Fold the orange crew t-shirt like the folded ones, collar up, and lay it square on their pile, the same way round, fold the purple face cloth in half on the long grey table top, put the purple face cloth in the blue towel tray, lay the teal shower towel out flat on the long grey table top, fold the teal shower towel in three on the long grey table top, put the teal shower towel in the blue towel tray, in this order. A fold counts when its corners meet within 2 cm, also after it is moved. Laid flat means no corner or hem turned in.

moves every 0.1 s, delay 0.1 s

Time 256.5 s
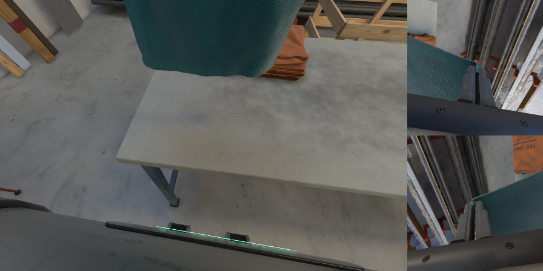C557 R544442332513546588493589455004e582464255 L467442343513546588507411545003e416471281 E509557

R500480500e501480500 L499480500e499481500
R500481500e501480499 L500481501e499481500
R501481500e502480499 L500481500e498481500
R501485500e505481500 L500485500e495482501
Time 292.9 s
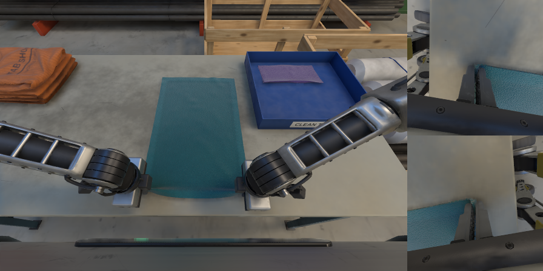C557 R533633286500600509498509400004e593546303 L459633288500600509502491600004e394548288 E500557

hold
R500502499500500500500
hold
hold
R500493499497499500500 L500493498498499500500
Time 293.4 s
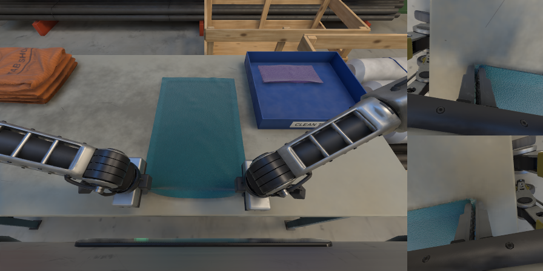C557 R533633286500600510498510401004e593546303 L459633288500600509502491600004e394548288 E500557

R501483500495499500500 L500483497496499500500
R501473502495499500500 L500473498495499499500
R500467502494499500500 L500467497494499499500
R500465500492499500500 L500464497492499500500
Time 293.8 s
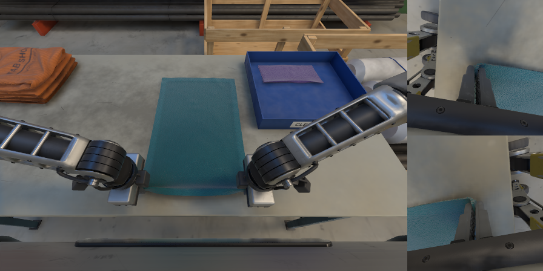C557 R533624287500600503500503400004e596537302 L459624287501600503500497600004e391542286 E500557

R500465498490499500500 L500464497490500501500
R500465497489500500500e507473496 L500465497489500500500e497477500
R500465497488500500500 L500465496488500500500
R500464497488500500500 L499464496488500500500
